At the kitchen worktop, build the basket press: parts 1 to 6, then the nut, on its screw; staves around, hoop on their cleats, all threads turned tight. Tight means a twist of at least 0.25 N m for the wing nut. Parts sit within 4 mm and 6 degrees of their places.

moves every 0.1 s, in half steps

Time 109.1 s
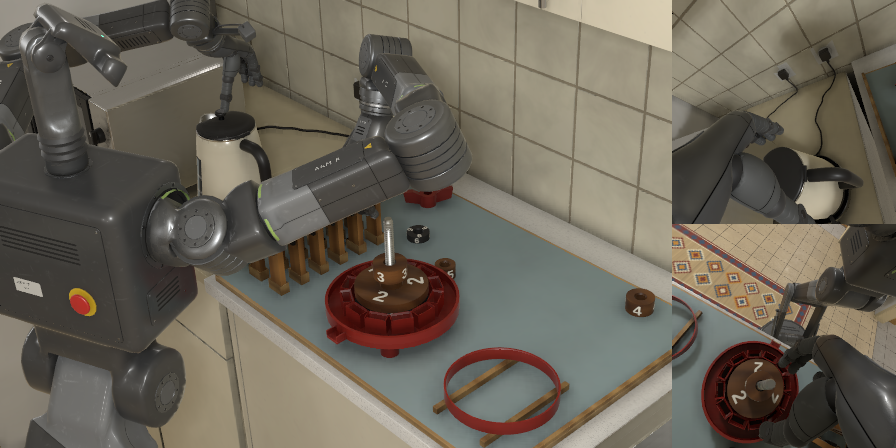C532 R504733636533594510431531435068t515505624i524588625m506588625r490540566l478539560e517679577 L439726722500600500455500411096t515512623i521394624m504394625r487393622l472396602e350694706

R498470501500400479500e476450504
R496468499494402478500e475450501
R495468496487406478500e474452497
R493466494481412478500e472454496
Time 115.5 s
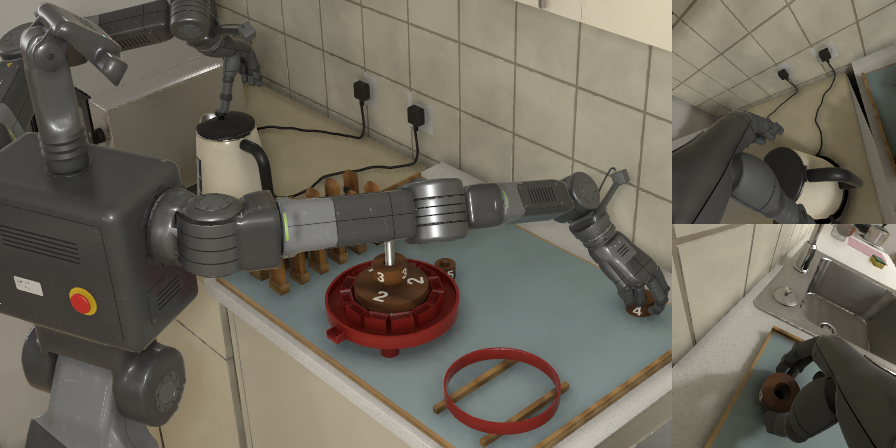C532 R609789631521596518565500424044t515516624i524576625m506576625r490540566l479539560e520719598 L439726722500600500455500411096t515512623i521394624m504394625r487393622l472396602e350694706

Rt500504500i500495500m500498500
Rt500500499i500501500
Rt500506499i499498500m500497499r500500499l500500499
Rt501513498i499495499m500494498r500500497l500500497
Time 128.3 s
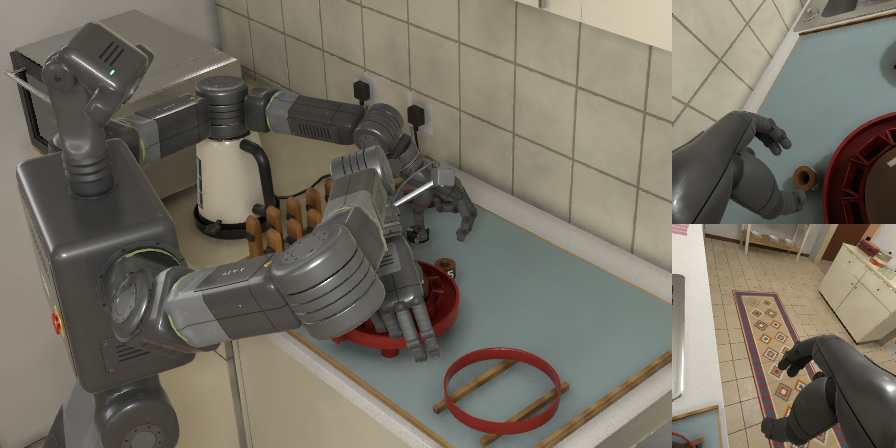C532 R513729538528596500501500400058t515510625i523584625m506583626r490540566l478539559e485671489 L528773662499600492400499504047t515484624i524423625m506422625r490460566l479461559e432722700

L506566510499510498500i500498500m500499500r500500501
L501534504501504498500r500500501l500500501
hold
Lm500499500
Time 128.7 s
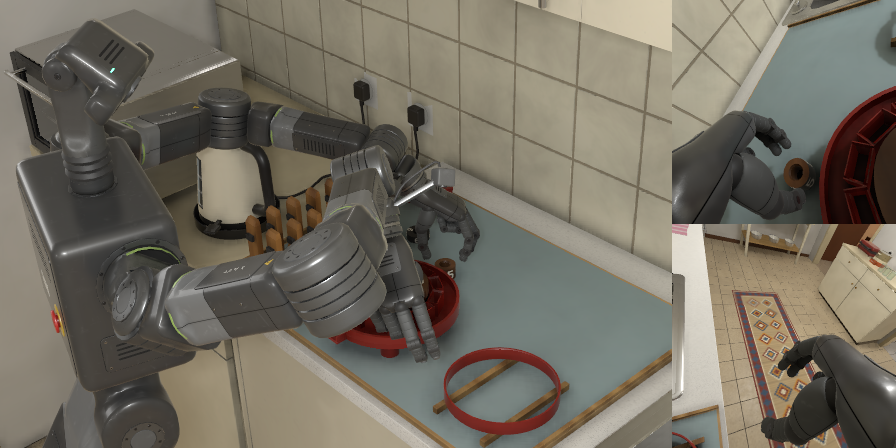C532 R513729538528596500501500400058t515510625i523584625m506583626r490540566l478539559e485671489 L529782663499600491400500508050t515486625i524421625m506421625r490460566l478461560e432726699

hold
hold
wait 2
L496496501
hold
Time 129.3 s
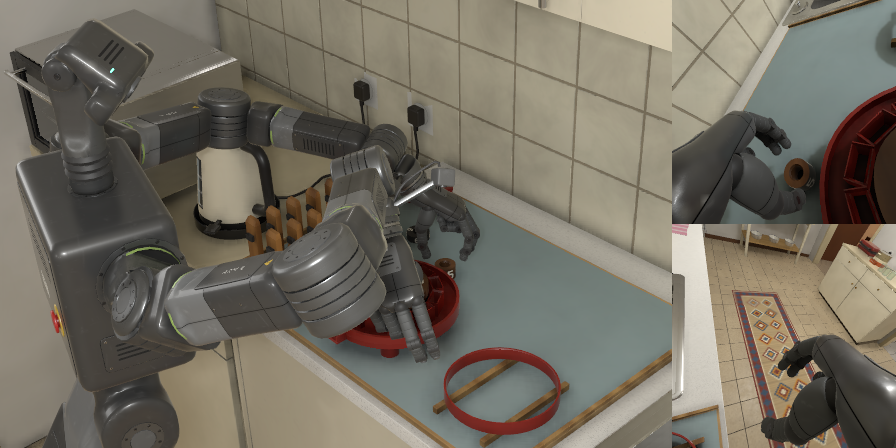C532 R513729538528596500501500400058t515510625i523584625m506583626r490540566l478539559e485671489 L529782663499600492400500508050t515486625i524421625m506421625r490460566l478461560e432726699

hold
hold
L499512498
L501526498498500499500
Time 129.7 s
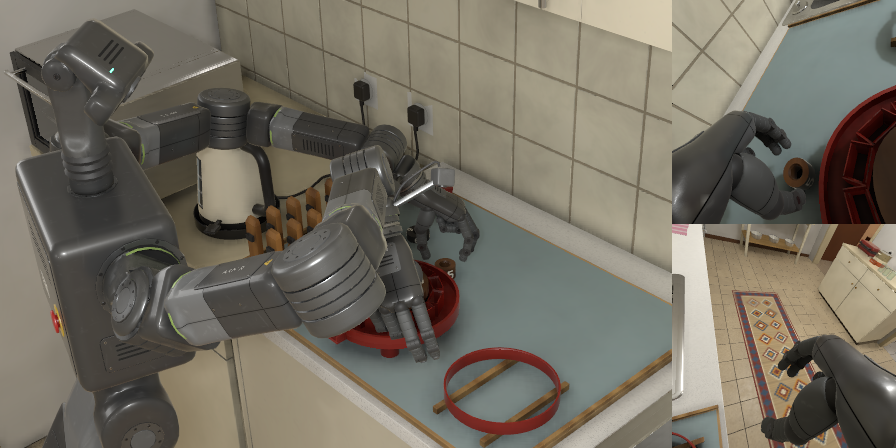C532 R513729538528596500501500400058t515510625i523584625m506583626r490540566l478539559e485671489 L529783663499600491400500508050t515486625i524421625m506421625r490460566l478461560e432726699

L499536498
L498532499
L497520497
L498506499
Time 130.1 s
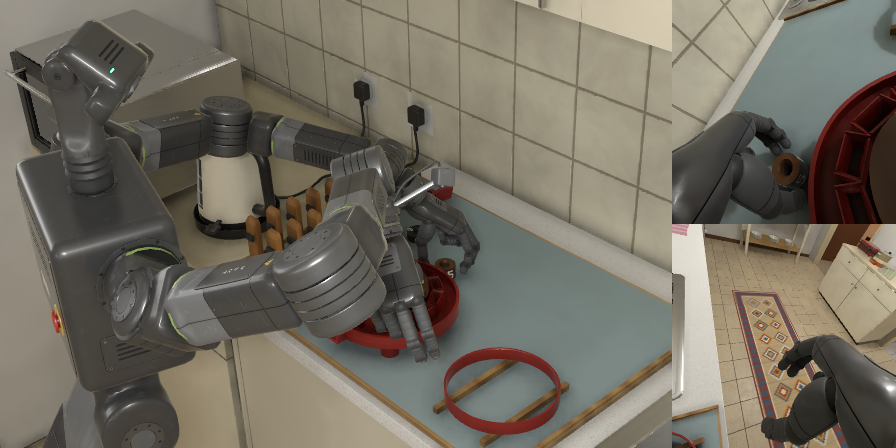C532 R513729538528596500501500400058t515510625i523584625m506583626r490540566l478539559e485671489 L529789663499600491400500508050t515486625i524421625m506421625r490460566l478461560e432730698

hold
hold
Lt500495500i500505500m500505500
hold
Lt500495500i500505500m500505500
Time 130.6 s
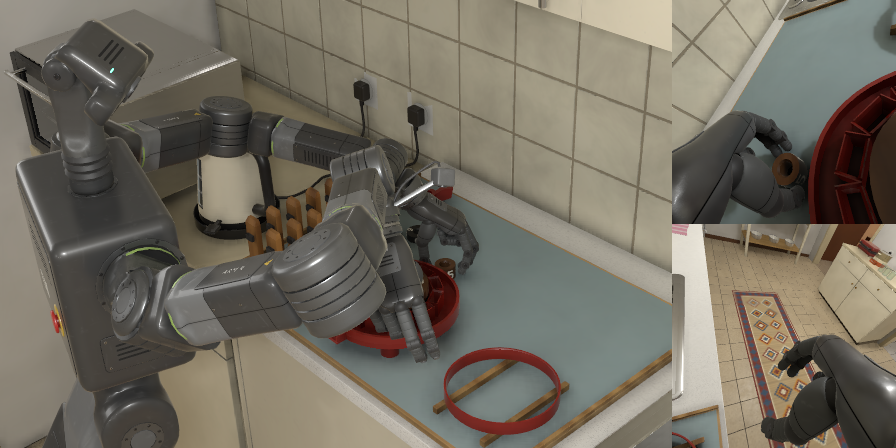C532 R513729538528596500501500400058t515510625i523584625m506583626r490540566l478539559e485671489 L529789663499600491400500508042t515482625i524425625m506425625r490460566l478461560e432730698

Lt500496500i500505500m500505500
Lt500496500i500505500m500505500
Lt500496500i500505500m500505500
Lt500495500i500505500m500505500
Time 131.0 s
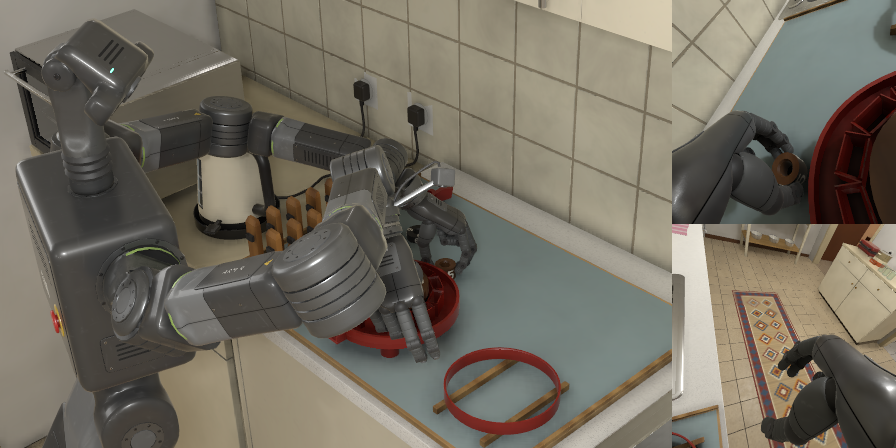C532 R513729538528596500501500400058t515510625i523584625m506583626r490540566l478539559e485671489 L529789663499600491400500508033t515479625i524431626m506430625r490460566l478461560e432730698

Lt499500500i500505500m500499500
Lt500495499i500502499m500502499
Lt501487497i499504499m500505498r500499498l501499498
Lt502481495i499506498m500508497r500500497
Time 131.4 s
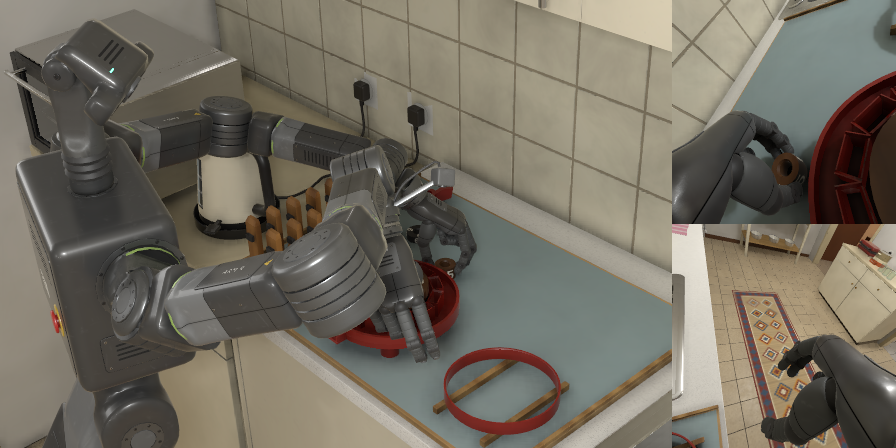C532 R513729538528596500501500400058t515510625i523584625m506583626r490540566l478539559e485671489 L529789663499600491400500508031t515477624i524431625m506430625r490460565l479461559e432730698

Li499508498r500500497l501500497
L496486499t501483496i499509498m500509497r500500497l501500498
L495466496r500500497l500500498
L492440492r500500497l500500498
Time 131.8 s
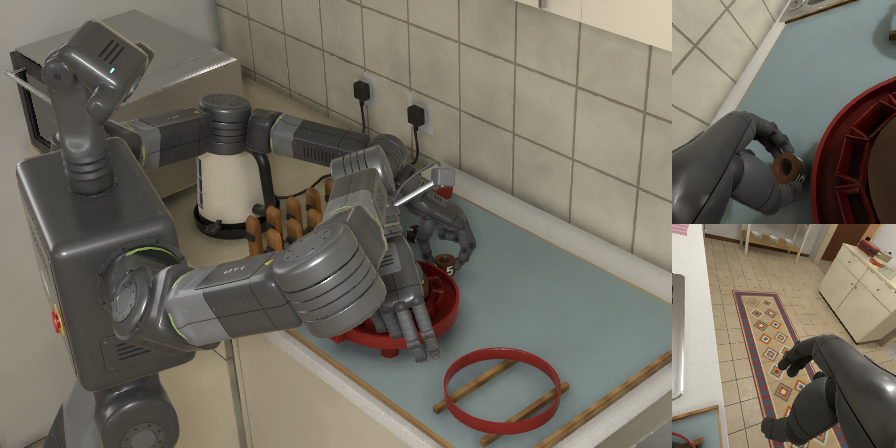C532 R513729538528596500501500400058t515510625i523584625m506583626r490540566l478539559e485671489 L529785663499600491400500508030t515476624i524432625m506430625r490460561l479460556e432729698

L484418483t502483496r500500497l500500498e496458513
L476406475
L467402468r500499497l500499498
L461402460
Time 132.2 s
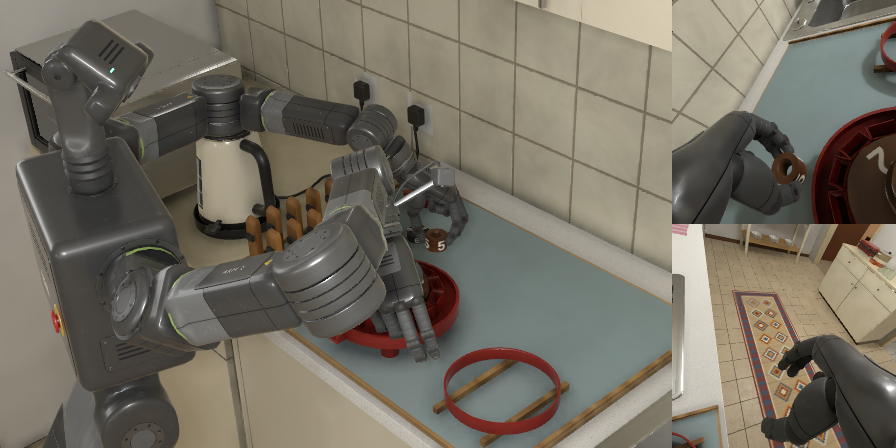C532 R513729538528596500501500400058t515510625i523584625m506583626r490540566l478539559e485671489 L524767657500600491400501508030t515476624i524432625m506431625r490460558l478460553e431721701

L460402458
L460402456r500499499l500499498
L462404458e502448501
L460404458e502446501
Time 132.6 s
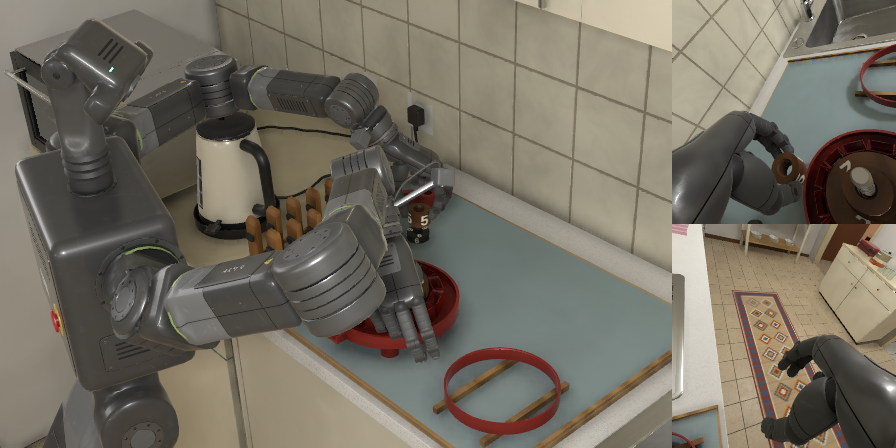C532 R513729538528596500501500400058t515510625i523584625m506583626r490540566l478539559e486671489 L517748648500600491400501508030t515476624i524432625m506431625r490458557l478459551e430712702

L458406455r499499499e503448497
L452422449e506460493
L448434442e504462495
L452472447
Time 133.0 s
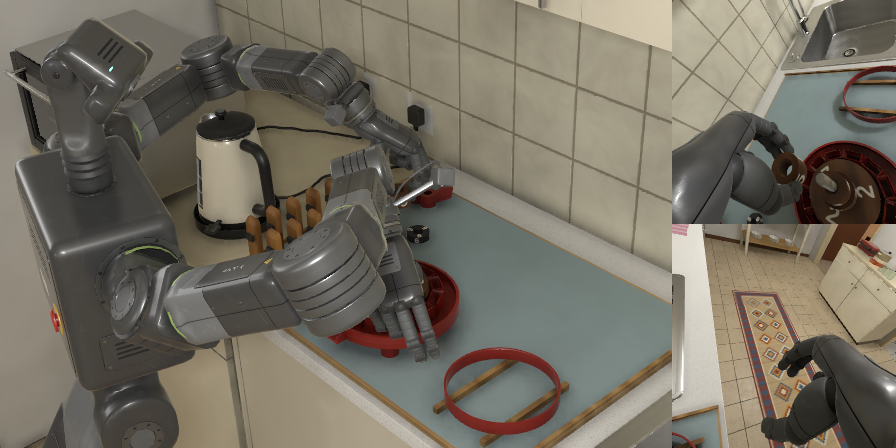C532 R513729538528596500501500400058t515510625i523584625m506583626r490540566l478539559e486671489 L508734638500600491400501508030t515476624i524432625m506431625r490458556l478459551e430703702

L465504461
L479516480
L490514493
hold
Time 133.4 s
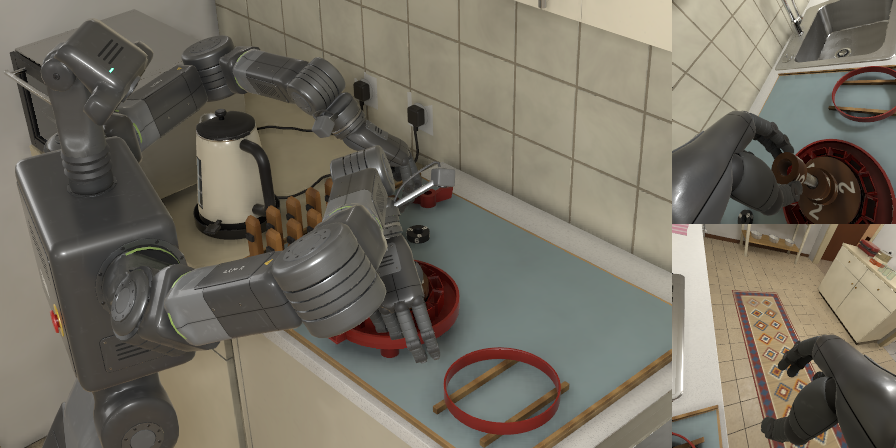C532 R513729538528596500501500400058t515510625i523584625m506583626r490540566l478539559e486671489 L504736634499600491400500508030t515476624i524432625m506431625r490458556l478459551e431703701

hold
hold
L496504499
L497510497
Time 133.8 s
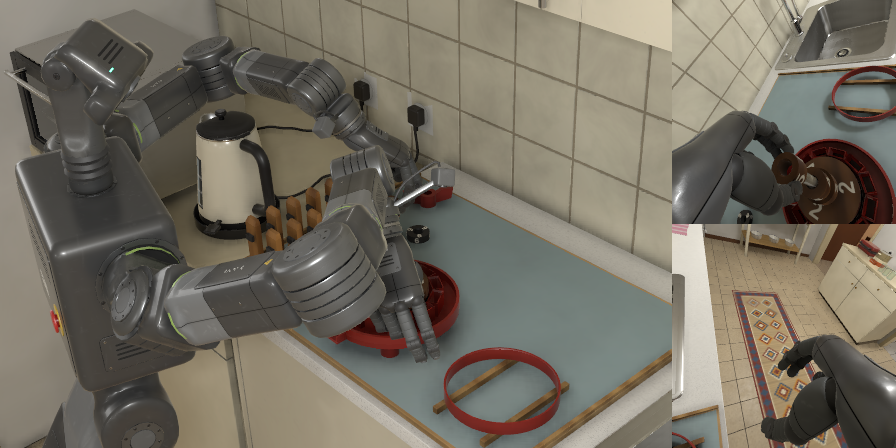C532 R513729538528596500501500400058t515510625i523584625m506583626r490540566l478539559e486671489 L504737634499600491400500508030t515476624i524432625m506431625r490458556l478459551e431703701

L497514497
L496516499
L496524501
L498536501
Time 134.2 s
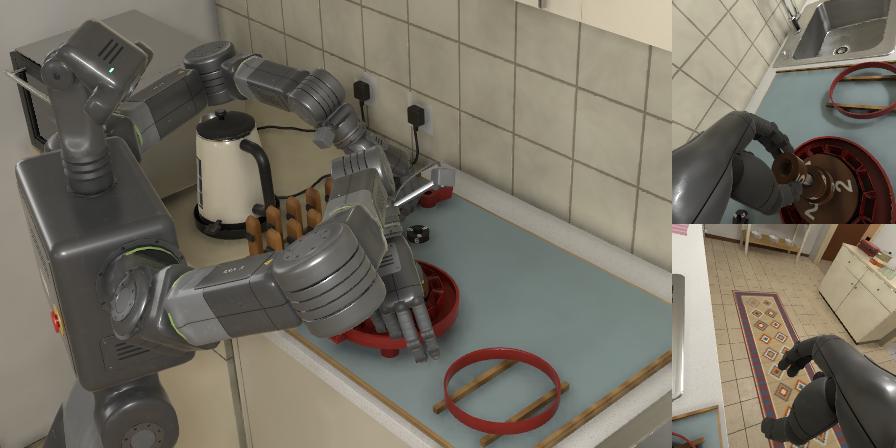C532 R513729538528596500501500400058t515510625i523584625m506583626r490540566l478539559e486671489 L504741633499600491400500508030t515476624i524432625m506431625r490458556l478459551e431705701

L498548501
L498554501
L496548501
L496532499
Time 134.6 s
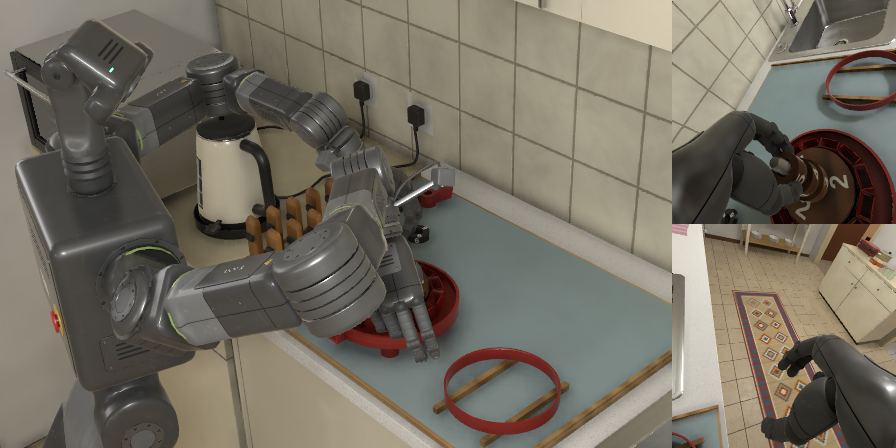C532 R513729538528596500501500400058t515510625i523584625m506583626r490540566l478539559e486671489 L504751633499600491400500508030t516476624i524432625m506431625r490458556l478459551e431711702

L498514499
L498504499
hold
hold
Lt501491499i499505499m500505499
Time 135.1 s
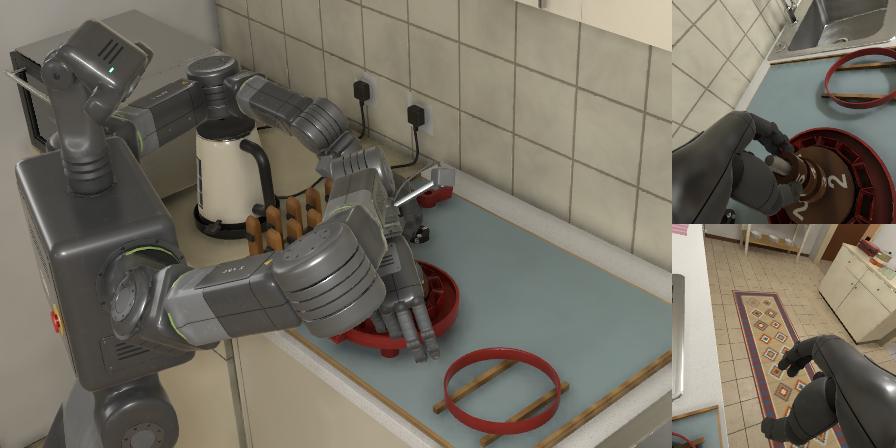C532 R513729538528596500501500400058t515510625i523584625m506583626r490540566l478539559e486671489 L504753633499600491400500508030t516477624i524432625m506431625r490458556l478459551e431712702

Lt501500500i500501500m500501500
Lt500501500i500499500m500499500
Lt500501500i500498500m500498500
Lt500501500i500497500m500497500
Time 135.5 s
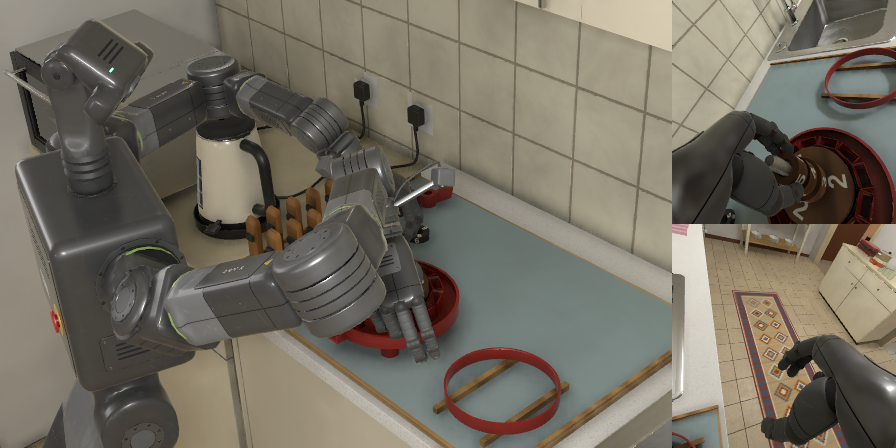C532 R513729538528596500501500400058t515510625i523584625m506583626r490540566l478539559e486671489 L504753633499600491400500508035t516479625i524430626m506429625r490458556l478459551e431712702

Lt500502500i500497500m500497500
Lt500507500i500491500m500492500r500500503l500501503
Lt499509500i500489500m500491500r500501504
Lr501503504l501502506
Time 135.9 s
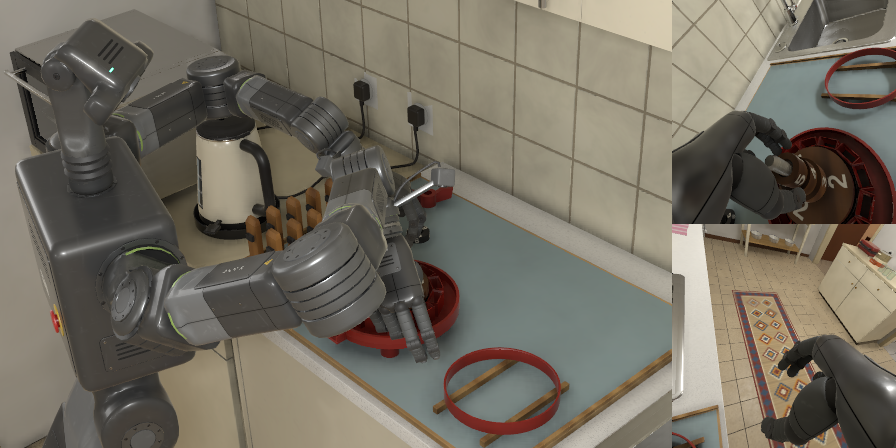C532 R513729538528596500501500400058t515510625i523584625m506583626r490540566l478539559e486671489 L504753633499600491400500508051t515486625i524420626m506420625r490459559l478460554e431712702

Lm500496500r500501505
Lr500500504l500500503
Lr500499503l500500502
L498488501r500500502
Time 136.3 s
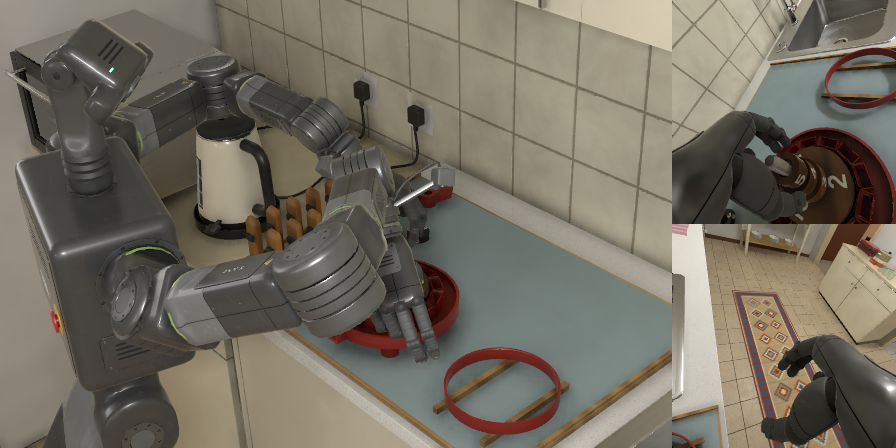C532 R513729538528596500501500400058t515510625i523584625m506583626r490540566l478539559e486671489 L504753633499600491400500508056t515489625i524418626m507418625r490459564l478461558e431712702

L498470501r500500502l501500501e500478500
L498448501l501500501
L496430501r500500501
L496430501
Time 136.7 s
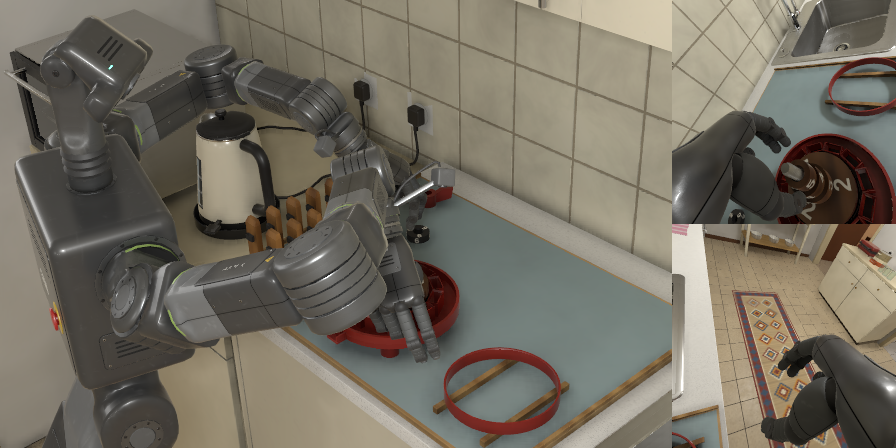C532 R513729538528596500501500400058t515510625i523584625m506583626r490540566l478539559e486670490 L504742633500600491400500508056t515489625i524418626m507418625r490460566l479461559e431707702

L498436499
L498458499
L498478501
hold
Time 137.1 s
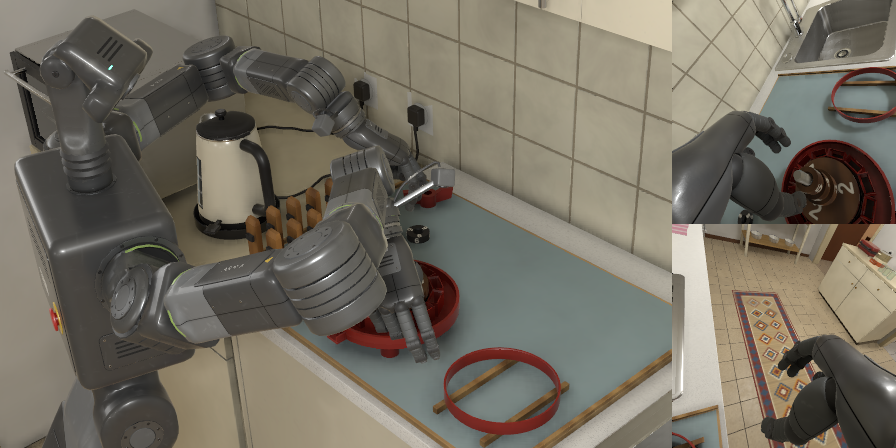C532 R513729538528596500501500400058t515510625i523584625m506583626r490540566l478539559e486670490 L504735633499600491400500508056t515489625i524418626m507418625r490460566l479461559e431703701

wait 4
L496500501
hold
hold
hold
L499500504
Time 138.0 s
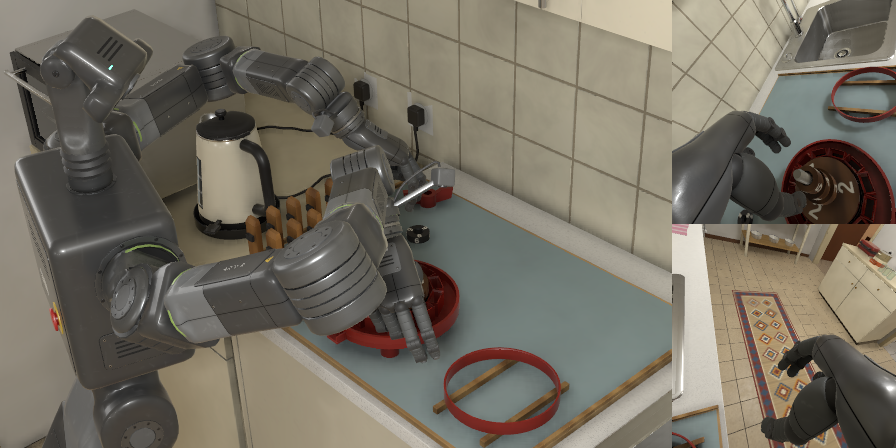C532 R513729538528596500501500400058t515510625i523584625m506583626r490540566l478539559e486670490 L504736633499600491400500508056t515489625i524418626m507418625r490460566l479461559e431703701

L504508514501502502500e495494503
L515522535500504508500e490492506
L528538564499506512500e482494512
L537550591497508512500e474500518
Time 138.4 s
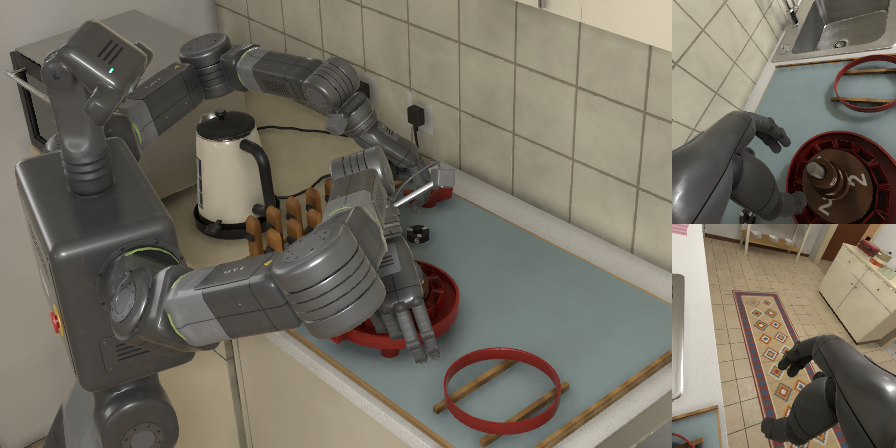C532 R513729538528596501501500400058t515510625i523584625m506583626r490540566l478539559e486671489 L508741642493599491401494511056t515489625i524418626m507418625r490460566l479461559e429702702

L543560620495506509500e472504519
L543564645495504503500e469504521
L540560663497500497500e467502520
L531550666501496490500e466500519
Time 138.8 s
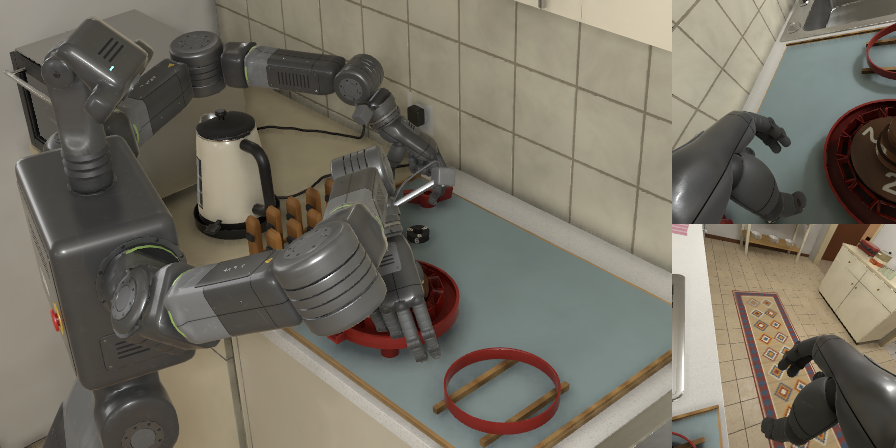C532 R513729538528596500501500400058t515510625i523584625m506583626r490540566l478539559e486670489 L517754671491599488401493514056t515489625i524418626m506417625r490460566l479461559e423702706

L520542661504492487500e470500517
L509530638506492487500e478498513
L504518597507494491500e486496506
L501508550505496495500
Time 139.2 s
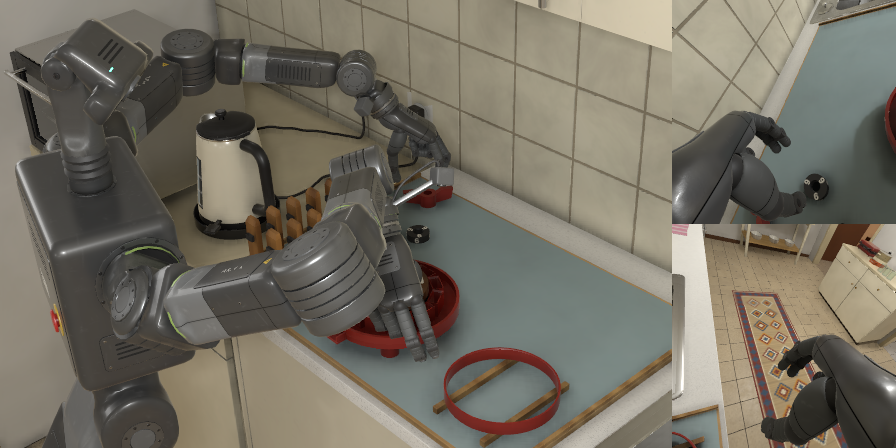C532 R513729538528596500501500400058t515510625i523584625m506583626r490540566l478539559e485671489 L519760696498600490400499509056t515489625i524418626m506417625r490460566l479461559e419702709

hold
hold
hold
hold
hold
